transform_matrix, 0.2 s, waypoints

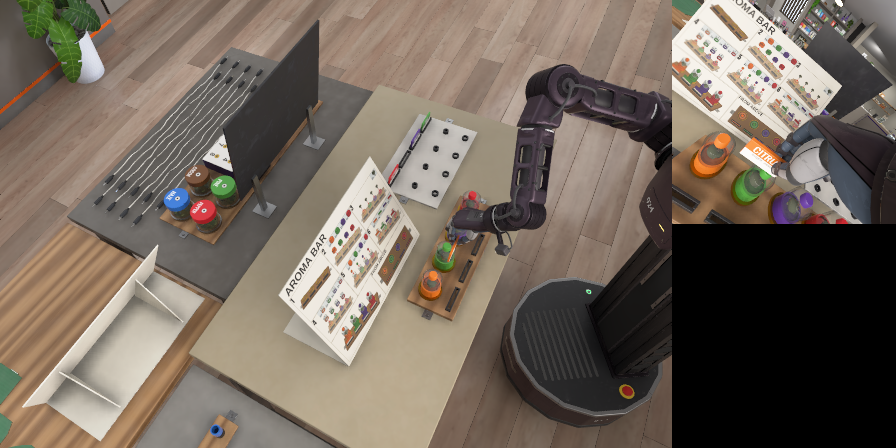R 549 -31 161, 16 -1 -99, 82 -55 14, 0, tips 12 33 104, 20 45 106, 6 46 105, -9 35 47, -18 35 43. Base. Camera 797 572 1201, 3 -55 -83, -99 7 -8
matrix: 0.546 0.823 0.159 0.549 0.834 -0.551 -0.013 -0.031 0.077 0.139 -0.987 0.161; gripper: 0.000; thumb: 0.012 0.033 0.104; index: 0.020 0.045 0.106; middle: 0.006 0.046 0.105; ring: -0.009 0.035 0.047; little: -0.018 0.035 0.043
base: 0.000 0.000 0.000

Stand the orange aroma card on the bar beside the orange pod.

matrix: 0.545 0.823 0.161 0.542 0.834 -0.551 -0.006 0.024 0.084 0.137 -0.987 0.161; thumb: 0.014 0.050 0.097; index: 0.017 0.035 0.102; middle: 0.004 0.039 0.101; ring: -0.008 0.035 0.048; little: -0.018 0.034 0.044
base: 0.000 -0.001 0.000
